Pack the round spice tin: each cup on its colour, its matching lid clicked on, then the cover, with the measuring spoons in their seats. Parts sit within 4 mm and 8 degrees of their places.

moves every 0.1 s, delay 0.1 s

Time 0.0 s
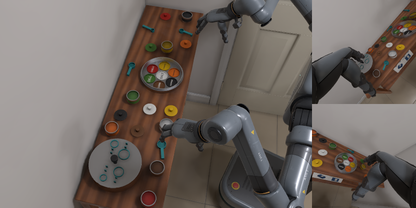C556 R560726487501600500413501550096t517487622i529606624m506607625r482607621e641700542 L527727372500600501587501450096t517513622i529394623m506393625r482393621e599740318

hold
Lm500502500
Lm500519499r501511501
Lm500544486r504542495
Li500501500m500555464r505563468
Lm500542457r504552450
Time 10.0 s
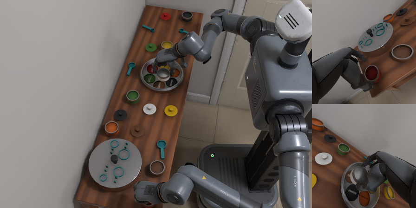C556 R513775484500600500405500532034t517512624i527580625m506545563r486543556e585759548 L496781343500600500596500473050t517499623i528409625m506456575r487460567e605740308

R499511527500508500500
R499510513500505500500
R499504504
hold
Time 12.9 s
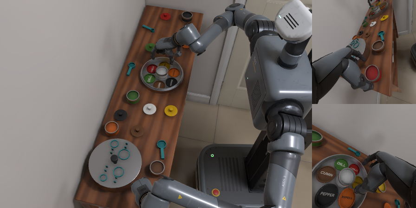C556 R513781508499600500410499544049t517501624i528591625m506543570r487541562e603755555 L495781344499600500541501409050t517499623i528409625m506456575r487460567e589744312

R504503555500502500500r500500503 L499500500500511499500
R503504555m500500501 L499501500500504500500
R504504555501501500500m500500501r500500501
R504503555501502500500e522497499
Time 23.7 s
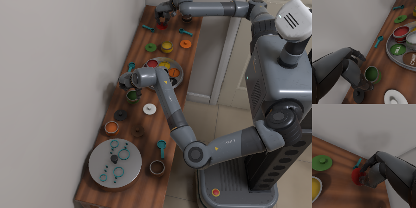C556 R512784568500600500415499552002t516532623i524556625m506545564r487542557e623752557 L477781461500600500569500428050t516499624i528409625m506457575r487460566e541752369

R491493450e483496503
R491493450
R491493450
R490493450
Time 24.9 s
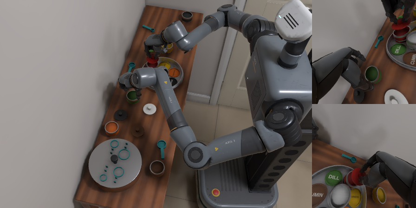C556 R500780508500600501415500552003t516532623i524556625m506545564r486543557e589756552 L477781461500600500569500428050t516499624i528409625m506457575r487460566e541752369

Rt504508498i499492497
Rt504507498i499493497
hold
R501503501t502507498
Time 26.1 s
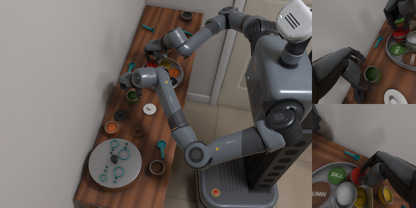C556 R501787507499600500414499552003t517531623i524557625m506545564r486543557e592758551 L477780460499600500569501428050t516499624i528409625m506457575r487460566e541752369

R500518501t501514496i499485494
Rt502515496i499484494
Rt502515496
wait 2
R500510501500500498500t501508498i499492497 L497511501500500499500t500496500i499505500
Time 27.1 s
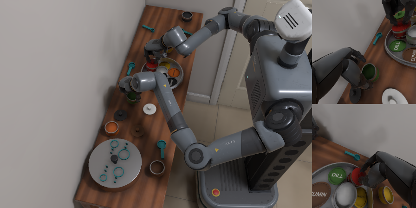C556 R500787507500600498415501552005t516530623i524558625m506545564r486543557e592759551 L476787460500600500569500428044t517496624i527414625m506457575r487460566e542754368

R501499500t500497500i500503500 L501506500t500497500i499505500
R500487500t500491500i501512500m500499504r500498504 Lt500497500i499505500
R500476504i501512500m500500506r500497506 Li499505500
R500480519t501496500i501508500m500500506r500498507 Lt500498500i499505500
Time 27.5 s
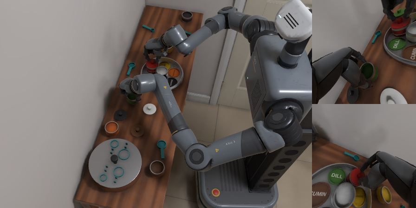C556 R500783507500600499415501552014t516524623i525566625m506544566r487542559e591758551 L477790460500600500569500428038t517492624i527420625m506457575r487460566e543755368

R499492535i500502500m500500506r500499505 Lt500501500i500501500
R498503544t500501500i500499500m500500505r500500504e524488512 Lt501495500i500506499m500500499r500500499
R498511547501500500500m500500504 Lt501488499i499511498m500500497r500500497
R498515546 Lt501484499i499514498
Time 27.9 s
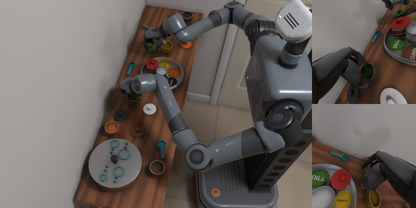C556 R500781523500600499415501552019t517522623i526570625m506544573r487540565e597754555 L477790460500600500569500428036t517492624i526423625m506456574r487460566e543756368

R498515543r500500501 L500497500m500500497r500500497
R499512536 L502487504t502483499i499517497m500500497r500500497
R499509527 L506477510m500500497r500500497
R500505515501499500500 L514474522m500500497r500500497
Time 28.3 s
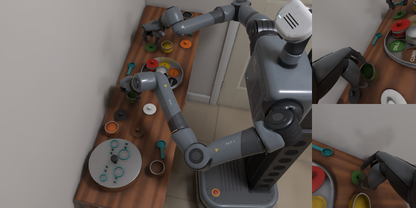C556 R499787540500600499415501552018t517523623i526570625m506544574r487540567e606752557 L477786461500600500569500428034t515491624i526423625m506456570r487460562e542755369

R500502505 L520477532m500500497r500500497e493489519
L523481537e493490524
L523485539500499500500m500500497r500499498e495492527
L523488540
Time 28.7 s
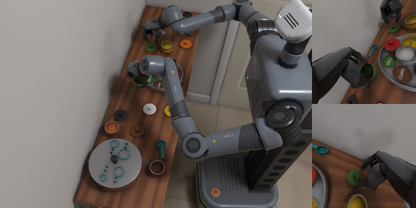C556 R499788543500600500414500551018t517523623i526570625m506544574r487540567e607752557 L486777475500600500569500428034t515491624i526423625m506456567r487460558e540751376

R500499500 L523491538
L518500529m500499498r500499499
L512508519
L505507508
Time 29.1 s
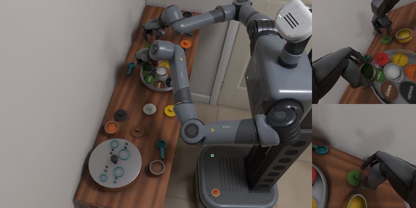C556 R499788543500600500414500551018t517523623i526570625m506544574r487540567e607752557 L494775490501600500570499429035t515491624i526423625m506456564r487459557e539749388

hold
L500500499
hold
L501501500
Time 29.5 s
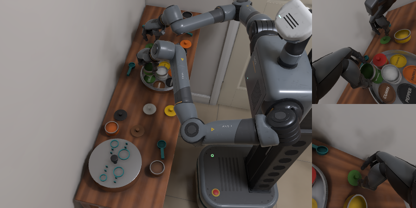C556 R499788543500600500414500551018t517523623i526570625m506544574r487540567e607752557 L495777491500600500570500429035t515491624i526423625m506455564r487458557e540749390

L500505501
L499511502t504483499r500499500
L499516501
L500519500
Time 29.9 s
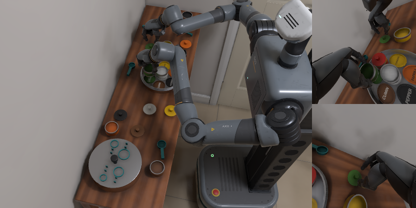C556 R499788543500600500414500551018t517523623i526570625m506544574r487540567e607752557 L495780492501600500570500429035t516491624i526423625m506455564r487458557e540750390

L500517500
L500515500
L500512500
L501509500
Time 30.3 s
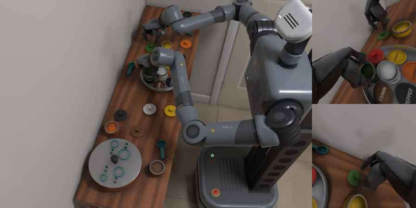C556 R499788543500600500414500551018t517523623i526570625m506544574r487540567e607752557 L495787492501600500570499429035t517491624i526423625m506455564r486457557e542753390

L501504500
L501502500
hold
hold
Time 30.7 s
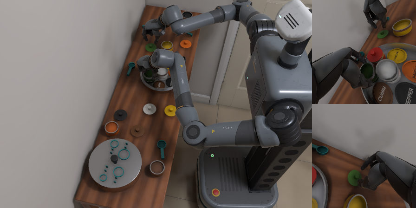C556 R499788543500600500414500551018t517523623i526570625m506544574r487540567e607752557 L495789492500600500570500429035t516491624i526424625m506455564r486457557e542754390

R500508500t500502500i500498500 L501500500t502487499i499512498
R499516499500501501500t500504500i499496500 L500499499t501496500i500504500
R499518499i500496500 Lt500501500i500499500
R500516500t500503500i500495500 L500499500t500501500i500499500
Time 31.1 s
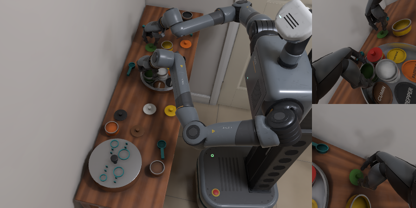C556 R499792543500600500415500552014t517525623i525567625m506544574r487540567e607753557 L495789492501600500570500429036t516492624i526423625m506455564r486457557e542754390

R500511500t500503500i500495500e501500500 Lt500502500i500498500
R500505500t500503500i500495500 L500496500t500502500i500498500
Rt500503500i500495500 L500483500t500505500i500493500m500500502r500501501
Rt500503500i500495500 L500470497t500509500i501488500m500501506r500501505
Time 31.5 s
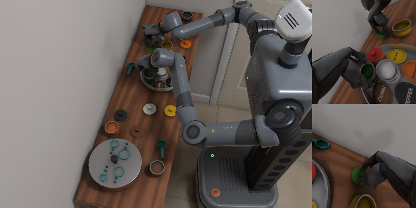C556 R498796543499600500415500552008t517528623i525562625m506544574r487540567e607754556 L495787492501600500570500429040t516494624i527420625m506455564r486457557e542754390

Rt500503500i500495500 L501466485t501506500m500500506r500501505
Rt500504500i500495500 L502471470t501501500m500500506r500501505e494492473
R500500499t501503499i500496498 L503483457m500500505r500501505
Rt501509498i499491496m500499498r500500498 L504494449m500500504r500501504
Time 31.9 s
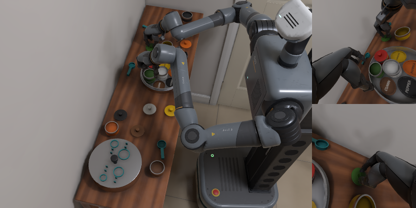C556 R499796543499600500415500552005t517530624i524558626m506544574r487540567e608754556 L495774483500600500570500428051t517500624i528409625m506456571r487459563e539750384

Rt502514496i499486494m500500497r500500497 L504501447m500500503r500500503
R500497499t502515495i499486494 L504503446
R501483497t503515495i499485494m500500497r500500497 L504502446r500500501
R501468492m500500497r500500497 L504502446
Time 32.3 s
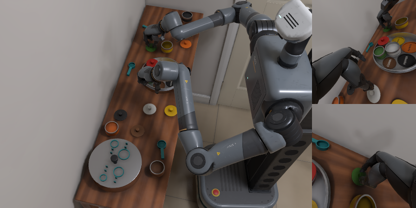C556 R499795542500600500415500552002t515532623i524557624m506544572r487540564e607754556 L497774460500600500570501428050t517499624i528409625m506456575r487459566e543754364

R500464477m500500497 L504502446
R499467462m500500497r500500497 L504503446
R499478451 L504503447
R499486447t504514496m500500497r500501497 L504502447
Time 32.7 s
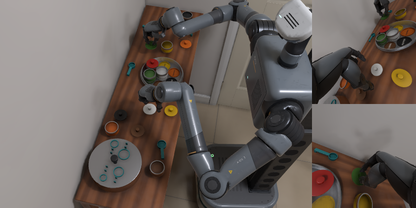C556 R498781531499600500415499552002t515532623i524557625m506544568r487540560e602752557 L499775437499600500570501428050t517499624i528409625m506456575r487460567e552756345

R499490446 L504502447
R499491445m500500497r500501498 L504502447
R499493444 L504502447
R498497447 L503502447
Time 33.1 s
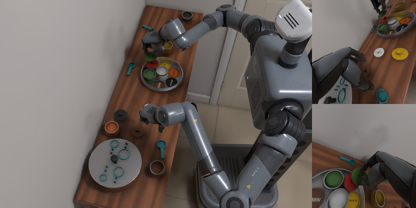C556 R498776506499600500415499552002t515532623i524557625m506544565r487542558e588755552 L501775413499600500570501428050t517499624i528409625m506456575r487460567e566754328

R498507461m500501499r500501499e477507485 L503502447
R499516478 L504502447500500499500
R501513491 L505503448
R501505498499500500500 L504505450
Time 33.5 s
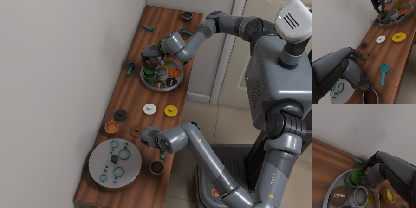C556 R498780492500600501414499552003t515532623i524557625m506545563r486543557e577759545 L502776390500600500570501428050t517499624i528409625m506456575r487460567e583747315

L503510460
L502513472
L501509486
L500503496
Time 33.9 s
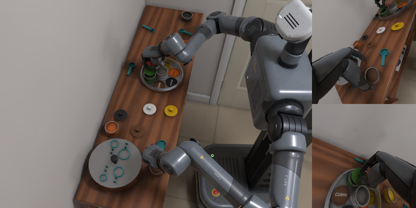C556 R498780491499600500415500552003t515532623i524557625m506545563r486543556e577760544 L504781375500600500570501428050t517499624i528409625m506456575r487460567e595742310

hold
L500500500
R500501500
R499503501
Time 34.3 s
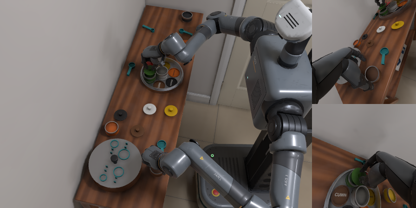C556 R498780492499600500415500552003t515532623i524557625m506545563r486543556e577760544 L503781374500600500570500428050t517499624i528409625m506456575r487460567e595742310

R499507503
R499512502t505515496
R500515501
R500515500
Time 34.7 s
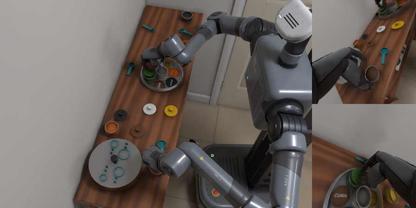C556 R497784492500600500415500552003t516532623i524557625m506545563r486543556e579760545 L503781374500600500570500428050t517499624i528409625m506456575r487460567e595742310

R500514500
R501513500
R500515500
R500517501t503514496
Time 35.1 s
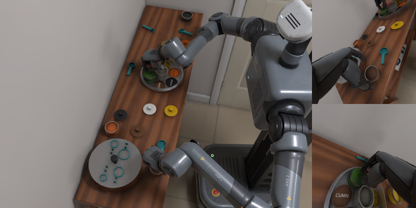C556 R497787492498600500415498552002t516532623i524557625m506545563r486543556e580761545 L504780374499600500570500428050t517499624i528409625m506456575r487460567e595742310

R500518501
hold
hold
hold
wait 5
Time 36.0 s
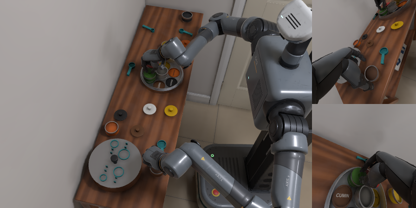C556 R497787492498600499415499552002t515532623i524557625m506545563r486543556e580762544 L504780374499600500570501428050t517499624i528409625m506456575r487460567e595742310

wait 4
R500510501500500498500t502510497i499489496 L498509501t500498500i500503500
R500503501499500498500t501503499i500497499 L499517500t500496500i499505500
R500502500t500499500i500501500 L499519500500501499500
Rt500499500i500502500 L500516500t500496500i500505500
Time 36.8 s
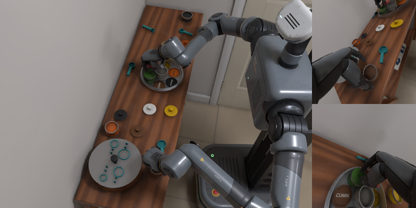C556 R497787492499600498415500552003t515532623i524557625m506545563r486543556e580762544 L504784374500600500570500428047t517498624i527411625m506456575r487460567e596743310

Rt500499500i500503500 L501511500t500496500i500505500
R501500500500499500500t500498500i500503500 L500505500i500505500
R500489500500497500500t501493500i501509500m500499502r500499502 Lt500497500i500505500
R500479501500494500500t501487500i501515500m500499506r500499505 L500501501t500497500i500505500
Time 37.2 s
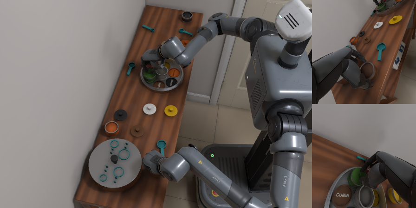C556 R497787492499600498414500552006t515530623i525560625m506545563r486543556e580762545 L504789374500600500569500428040t517493624i527418625m506456575r487460567e596745310

R503477506500486500500t502484500i502517500m500498507r500498506 Li500505500
R506483512501478500500t501482500i502517500m500499507r500498506 Lt500497500i500501500
R508490518501474500500t501482500i502516500m500500506r500499505e532479525 Lt500497500i500505499
R509496522500472500500t500486500i501513500r500500504 Lt500491500i499511499m500500497r500500497
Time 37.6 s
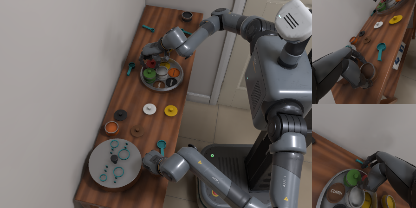C556 R498778495500600499406500533031t517514623i526578625m506543570r487540563e584757549 L504789374500600500569500428036t517491624i526421625m506456575r487460567e596745310

R510500523500472500500t500493500 Lt501486499i499516497
R510502522501472500500 L500498500500499500500t501485499m500500497r500500497
R510503522501472500500m500500501 L500485501500498500500t502483498i499516497m500500497r500500497
R510504523500472500500 L500472505500497500500t503483498m500500497r500500497
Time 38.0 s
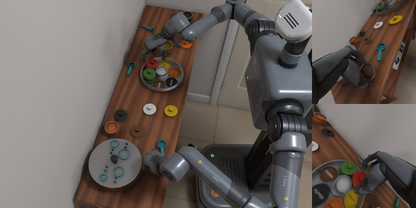C556 R503778504500600499400500492050t517501623i528591625m506544574r487540566e600748558 L504789374501600500569500428034t516491624i526423625m506456572r487460564e596745310

R510504524500472500500 L500472523499493500500m500500497r500500497
R509504524501472500500 L501480540499490500500m500500497r500500497
R509505523501472500500 L501488550500489501500
R509505523500472499500 L501493552500488501500m500500497r500499497
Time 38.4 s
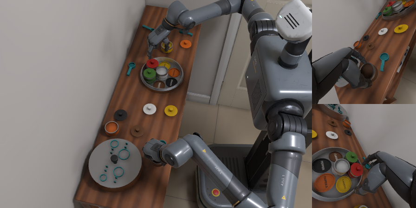C556 R507779514500600499412500452050t517501623i528591625m506543575r487540567e610743561 L504779383501600499576499435034t516490623i526423625m506456568r487460560e591744311

R510504523500472499500 L502495552500488500500
R510503522500472500500 L502496552501488500500m500500497
R510504523501472500500 L502496552501488501500m500499498r500499499
R510504523501472500500 L502496552500489501500
